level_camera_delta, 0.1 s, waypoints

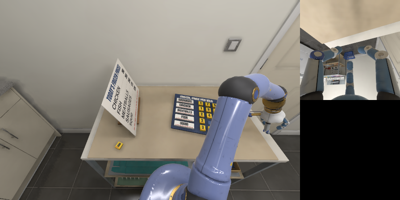R 651 578 363, 47 88 -11, 69 -29 66, 47, tips 0 -32 147, 27 16 146, -27 15 147. Base. Camera 682, 0 71 70, 100 0 0

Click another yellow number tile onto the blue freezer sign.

R440494468500499499501i500501501m500500500 B500500500
